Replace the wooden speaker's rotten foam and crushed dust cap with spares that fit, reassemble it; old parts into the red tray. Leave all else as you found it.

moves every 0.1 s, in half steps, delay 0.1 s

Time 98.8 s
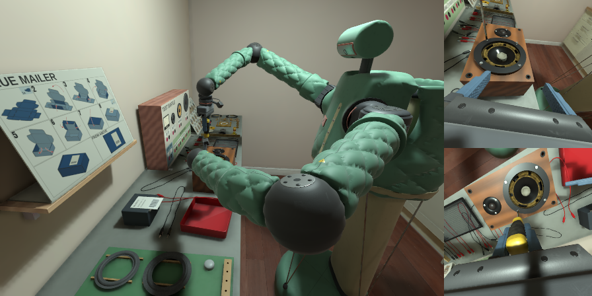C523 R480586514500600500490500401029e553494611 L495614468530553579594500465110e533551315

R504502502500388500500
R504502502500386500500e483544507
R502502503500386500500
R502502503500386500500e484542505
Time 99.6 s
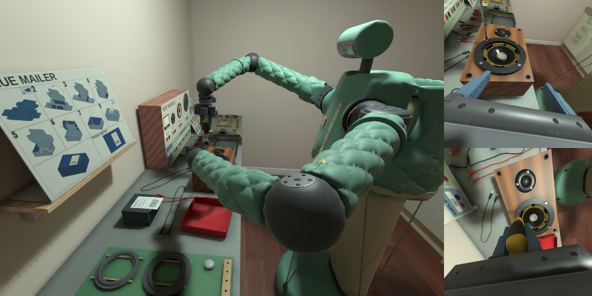C523 R480586514500600500600500501029e551507616 L495614468530553579594500465110e533551315

R502502503500388500500
R501502502500390500500e485534498
R501502502500388500500
R503502501501388502500e487530498
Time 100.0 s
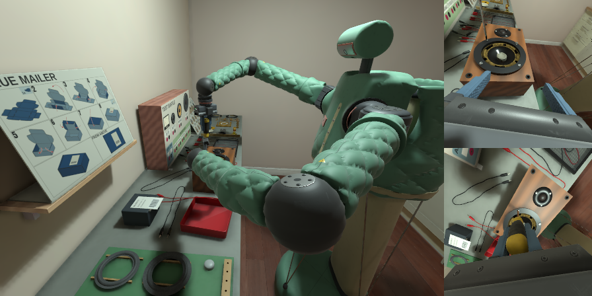C523 R479586514500600499574500567029e551511617 L495614468530553579594500465110e533551315

R504502502501388502500
R504502502500388500500e487530498
R501502502500388500500
R501502502500392500500e489526497
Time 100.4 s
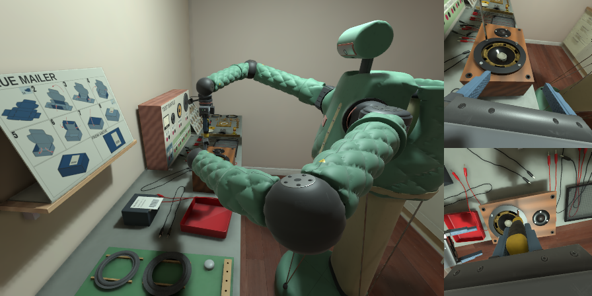C523 R479586514500600500489500599029e549516619 L495614468530553579594500465110e533551315

R502502503500430500500
R504502502
R504502502500494500500
hold
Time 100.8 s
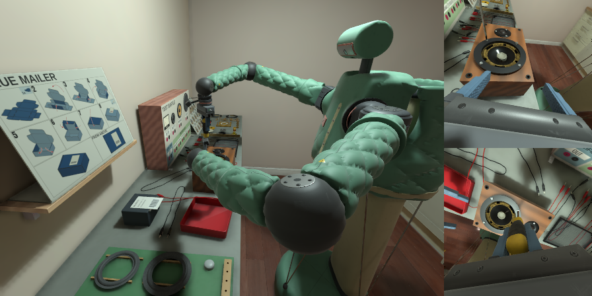C523 R479586514501600500450500587029e549518619 L495614468530553579594500465110e534552315

hold
R504494502
R504486502500506500500
R504486502500546500500
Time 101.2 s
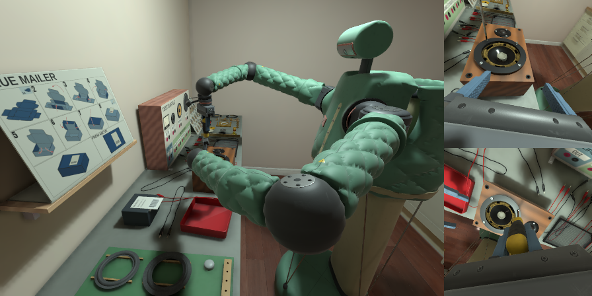C523 R479585514501600500451500587029e549517619 L495615468530553579594500465110e534552315

R504490502501588502500e495490491
R503494501501606502500e498482492
R503496501498610501500
R501498502498612501500e498486492
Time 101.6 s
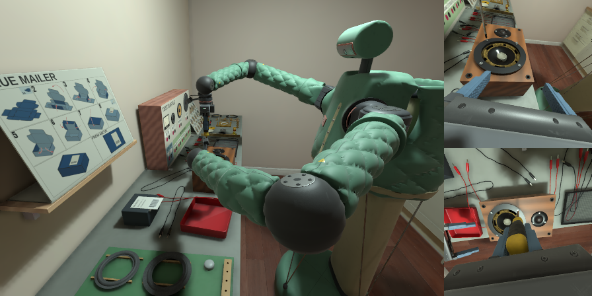C523 R480584514500600500523500597029e550513618 L495614468530553579594500465110e534551315

R502498503500610500500
R504496502500610500500e495484487
R504498502500608500500
R503496501499610503500e495484487
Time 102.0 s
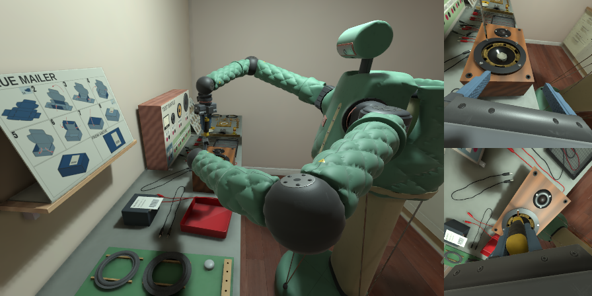C523 R480584514500600500588500548029e551508617 L495614468530553579594500465110e534552315

R503498501499610503500e495478484
R504494502500610500500
R502496503500612500500e494480482
R502496503500612500500
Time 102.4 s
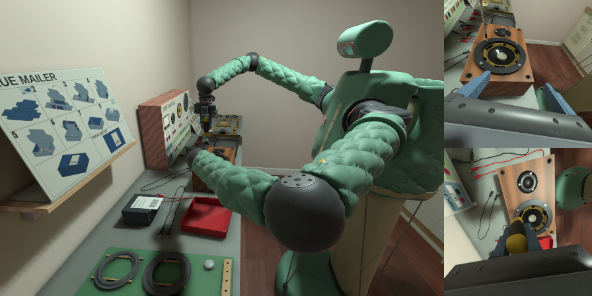C523 R480585514500600500597500477029e552504616 L495614468530553579594500465110e534551315

R504496502500610500500e494480482
R504498502500608500500
R503496501501608502500e494474478
R503498501501612502500
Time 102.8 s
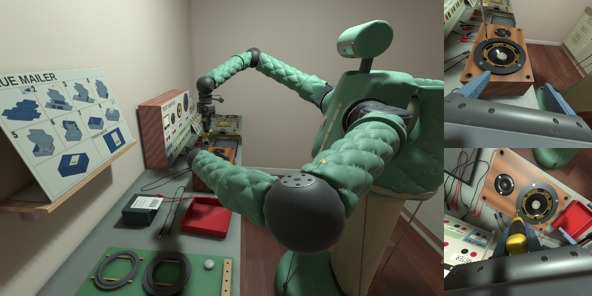C523 R480585514500600500538501407029e553495612 L495614468530553579594500465110e534551315

R503496501500608500500e495472475
R503496501498612501500
R503494501501612502500
R504496502500608500500e494472471
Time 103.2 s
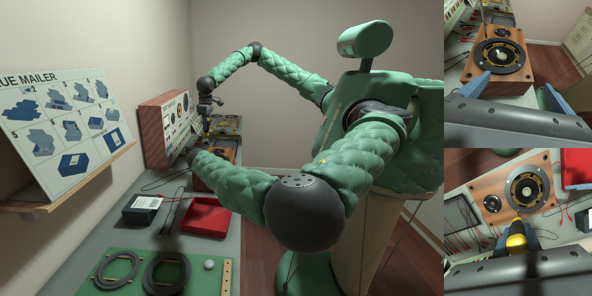C523 R480584514500600501457500410029e554488608 L495614468530553579594500465110e534551315

R502498503500614500500
R503498501500608500500
R503506501500568500500e489486474
R502512503500522500500
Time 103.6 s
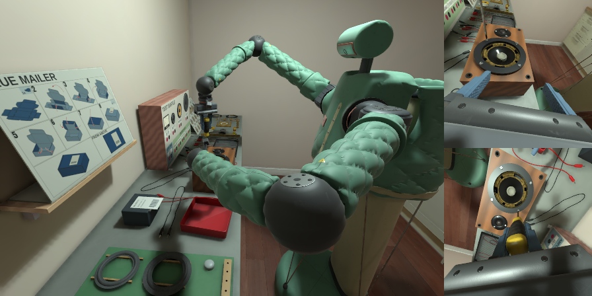C523 R480585514500600501409501458029e555481604 L495614468530553579594500465110e533551315

hold
R504502502500492500500
R504502502500450500500
R504502502500406500500
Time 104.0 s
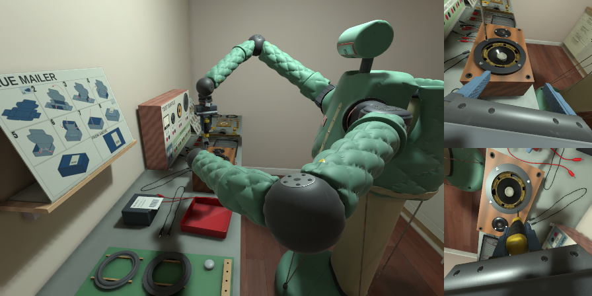C523 R480586514500600501411500455029e555480603 L495614468530553579594500465110e533551315

R504502502500390500500e481552518
R502502503499386498500
R504502502500386500500
R504502502500388500500e483548515
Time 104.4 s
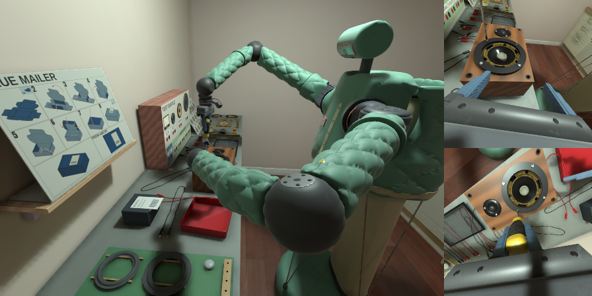C523 R480586514499600501482501402029e553491609 L495614468530553579594500465110e533551315

R502502503499390498500
R502502503499386498500e483544510
R502502503500386500500
R504502502500386500500
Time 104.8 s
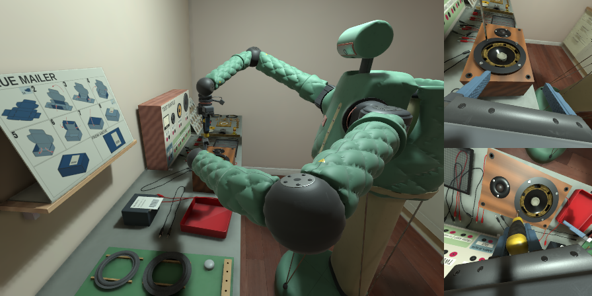C523 R479586514500600500552500414029e553496612 L495614468530553579594500465110e533551315

R502502503500386500500e485542506
R502502503500388500500
R502502503500388500500e486538504
R502502503500388500500
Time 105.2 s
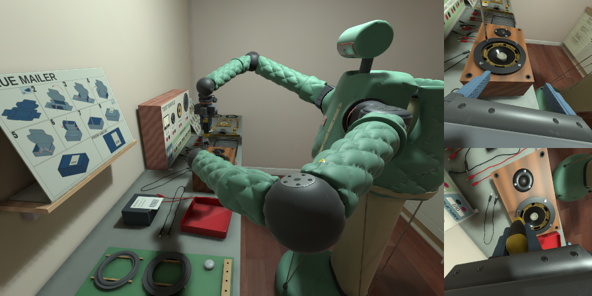C523 R480586514500600500600500492029e552504616 L495614468530553579594500465110e533551315

R502502503500388500500e488536503
R502502503500386500500
R504502502500386500500e487534501
R504502502500388500500
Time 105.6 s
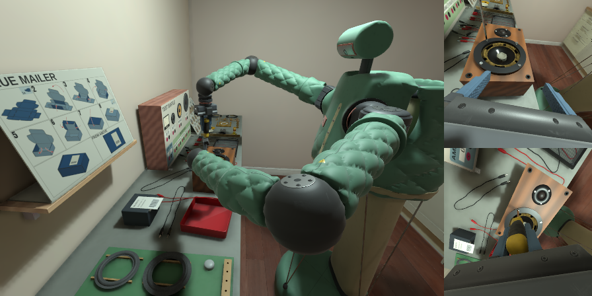C523 R479586514500600499572500569029e551510617 L495614468530553579594500465110e534551315

R503502501500390500500e485534498
R501502502500386500500
R502502503500386500500e486532496
R504502502500386500500
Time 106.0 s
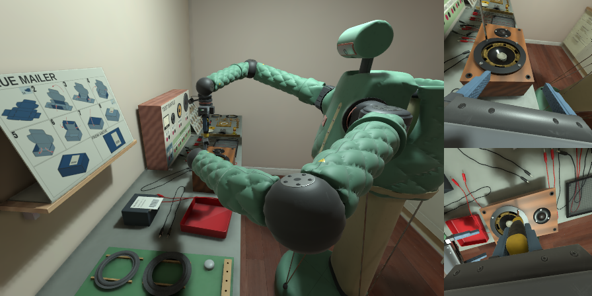C523 R479586514500600500508500600029e550514618 L495614468530553579594500465110e533551315

R504500502500394500500e489526497
R504494502500434500500
R502486503500484500500
R504486502500542500500
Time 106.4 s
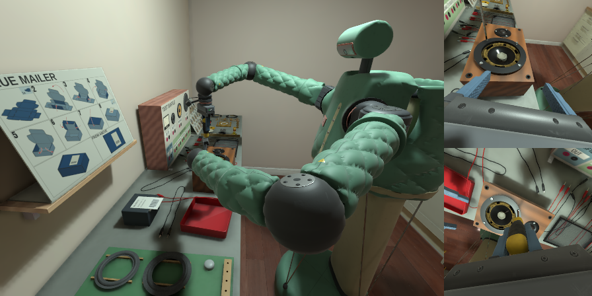C523 R479585514500600500451500587029e549517619 L495614468530553579594500465110e534551315

R503490501498586501500e498486492
R503494501498606501500e496484489
R504496502500610500500
R502498503500610500500e496484489
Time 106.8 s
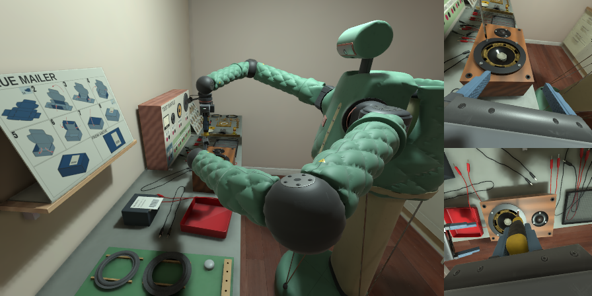C523 R480584514500600500513500599029e550514618 L495614468530553579594500465110e534551315

R502498503500610500500
R503496501500608500500
R503496501500608500500e495484487
R504496502499612503500
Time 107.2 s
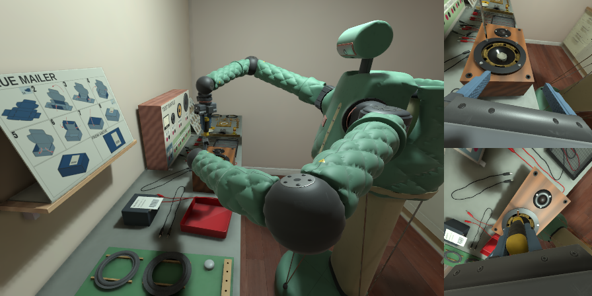C523 R479584514500600500582500558029e551509617 L495614468530553579594500465110e534552315

R504496502501612502500e496478486
R504496502500610500500
R501498502500610500500e494480482
R502498503500608500500
